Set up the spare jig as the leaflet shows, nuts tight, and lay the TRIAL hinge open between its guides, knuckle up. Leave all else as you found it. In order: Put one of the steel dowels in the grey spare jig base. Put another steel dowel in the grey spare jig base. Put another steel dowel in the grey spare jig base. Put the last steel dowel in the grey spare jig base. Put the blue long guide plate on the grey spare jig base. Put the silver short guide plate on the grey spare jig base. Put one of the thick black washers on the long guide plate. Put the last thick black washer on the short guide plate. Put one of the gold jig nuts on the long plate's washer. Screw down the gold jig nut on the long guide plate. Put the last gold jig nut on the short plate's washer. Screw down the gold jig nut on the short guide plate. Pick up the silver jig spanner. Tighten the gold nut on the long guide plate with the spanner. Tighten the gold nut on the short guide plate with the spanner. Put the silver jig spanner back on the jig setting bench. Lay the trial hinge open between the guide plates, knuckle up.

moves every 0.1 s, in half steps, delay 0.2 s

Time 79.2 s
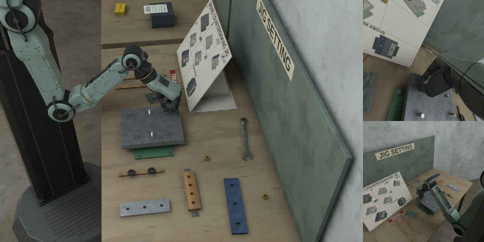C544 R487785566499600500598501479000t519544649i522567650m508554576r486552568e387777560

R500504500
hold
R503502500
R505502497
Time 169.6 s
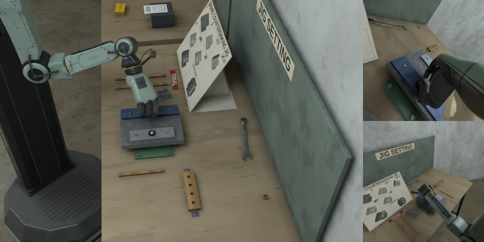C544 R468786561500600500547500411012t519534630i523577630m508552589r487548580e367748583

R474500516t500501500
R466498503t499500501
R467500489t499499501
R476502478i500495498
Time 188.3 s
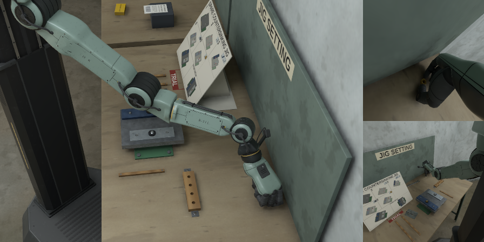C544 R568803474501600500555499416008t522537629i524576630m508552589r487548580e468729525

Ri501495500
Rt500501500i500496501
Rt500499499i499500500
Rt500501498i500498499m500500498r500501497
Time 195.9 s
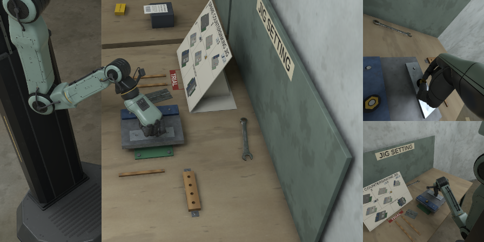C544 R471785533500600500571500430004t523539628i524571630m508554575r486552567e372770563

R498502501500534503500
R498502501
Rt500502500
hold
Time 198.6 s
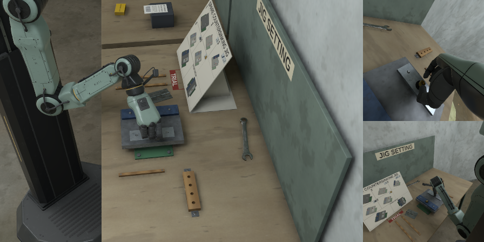C544 R472785532500600500547500412013t520533630i524577630m508553589r486548579e380770562

R477500516t500501500
R467498504t500500501
R468500487t499499501
R475502477i500495499
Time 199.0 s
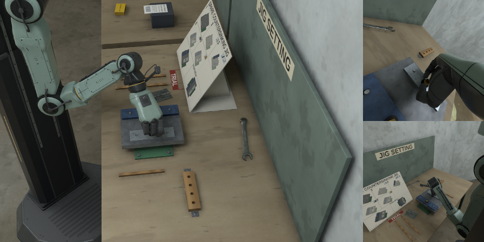C544 R472785537501600500547499412010t523536628i524578630m508553589r486548579e379770562

R488500473i500495499
R509498477
R526500484
R531502497i500501500
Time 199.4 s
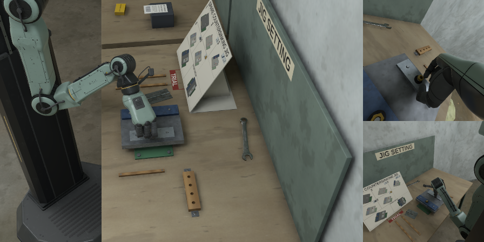C544 R468785532501600500547500412010t522535629i523577630m508553589r486548579e376770562

R530500511
R524500522t504503499
R515502527t505504498
R497502524t503503498
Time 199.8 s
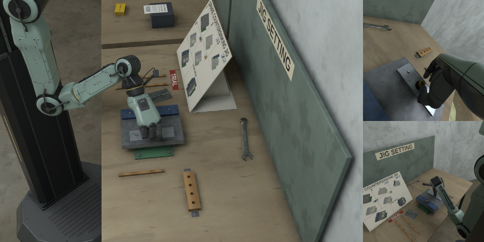C544 R473785533501600500547500412013t519533630i523577630m508553589r486548579e381770562

R477500516t501501500
R466498503t500499500
R468500487
R476502478t499499500i500495499
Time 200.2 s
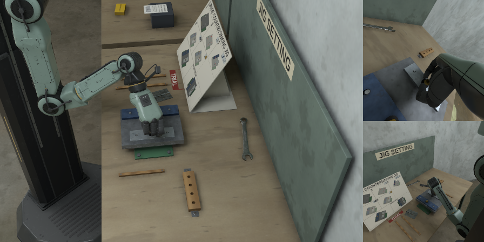C544 R472785537500600500547499412010t523537628i523578630m508553589r486548579e379770562

R491500474i500494499
R509500477i500497499
R523500484i500499500
R531500497i500501500
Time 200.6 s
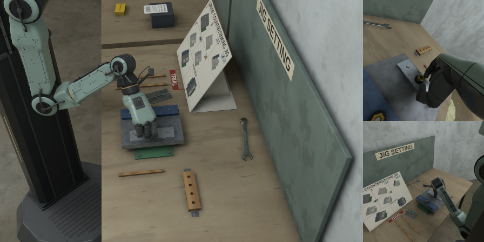C544 R468785532501600500547500412010t522535628i523577631m508553589r486548579e375770562

R530500511
R524500522
R516502526t505503499
R497504524
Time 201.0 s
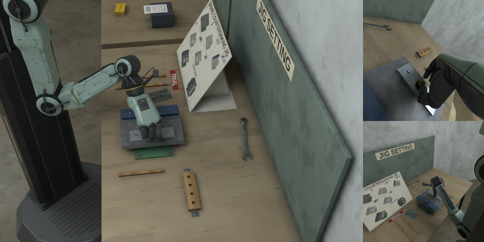C544 R472785532500600500547500412012t518534630i523577630m508553589r486548579e380770562

R477500516t501501500
R466498503
R468500487t499499500
R476502478
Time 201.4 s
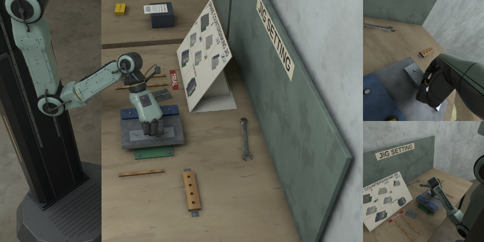C544 R472785537501600499547499412011t523536629i523580631m508553589r486548579e377770562

R491500474i500495498
R508500475
R523500484i500499500
R531500497i500500501
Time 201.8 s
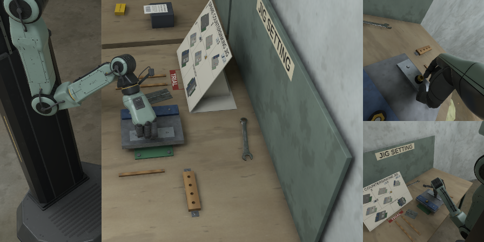C544 R468786532501600500547500412010t522535629i523577630m508553589r486548579e376770562

R530500511
R525500523
R518502527t506503499
R497502524
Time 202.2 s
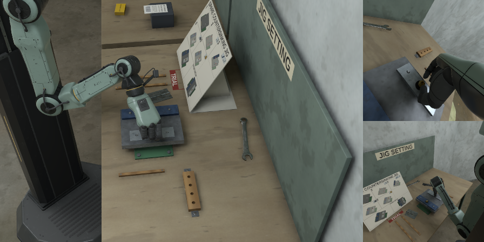C544 R472785532500600500547500412012t518533630i523577631m508553589r486548579e380770562

R477500516t501501500
R466498503t499500500
R467500489
R475502477i500496498
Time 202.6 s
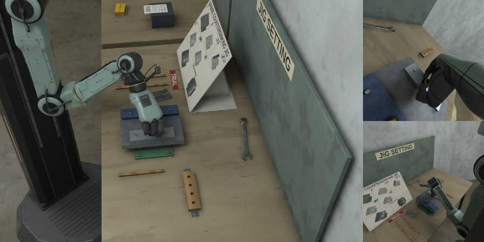C544 R472786537501600499547499412011t523536629i523579632m508553589r486548579e377770562

R490500472i501495497
R509500477
R523500484i500499500
R531500497i500500501
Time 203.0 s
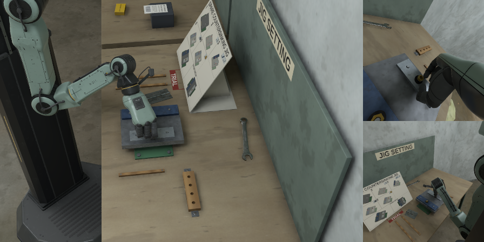C544 R468786532501600500547500412010t522536629i524577630m508553589r486548579e375770562

R530500511
R525500523t504502499
R518502527t506503499
R497504524t504502499
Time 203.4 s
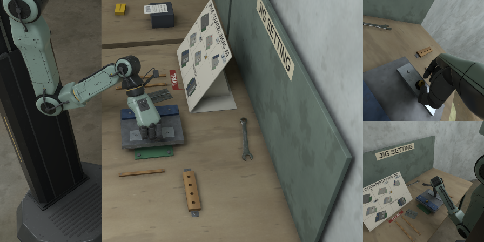C544 R473785533501600500547500412012t519534630i524577631m508553589r486548579e380770562

R477500516t501501500
R466498503t499500500
R467498489
R475502477t499499500
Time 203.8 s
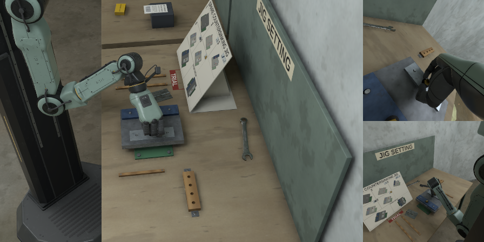C544 R472786537500600500547499412010t524536629i524577631m508553589r486548579e379770562

R488502473i500495498
R496500483
hold
hold
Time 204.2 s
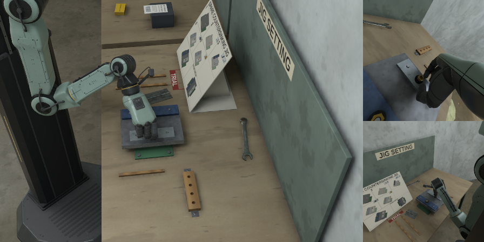C544 R467786532501600500547500412010t522535629i524577631m508553589r486548579e374770562

Ri500501500
R502500499
R512498493
R525496489500500503500
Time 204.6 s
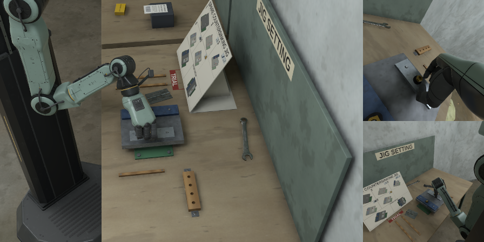C544 R468786532500600500547500412010t522535629i523577630m508553589r486548579e374770562

R531498500
R530500511500500500500
R526500522t504502499
R515500527t505503498
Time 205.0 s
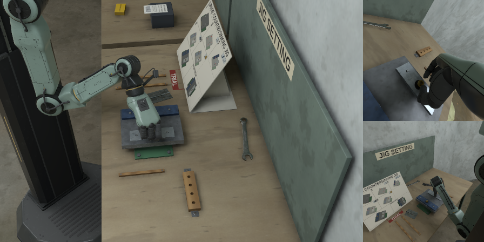C544 R472785531499600500547501412012t519534630i523578630m508553589r486548579e379770562

R495502522
R476500515t500501500
R469500503t499500500
R467500489i500498500
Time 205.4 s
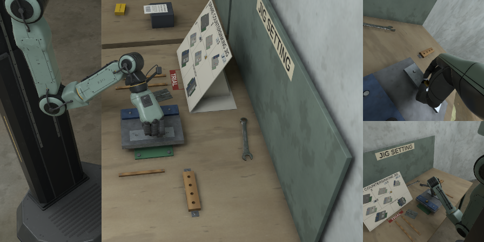C544 R473786536499600500547500411010t523536628i523578630m508553589r486548579e381770562

R476502478i500495499
R490502472i500494498
R508500475i500497499
R523500484i500499500
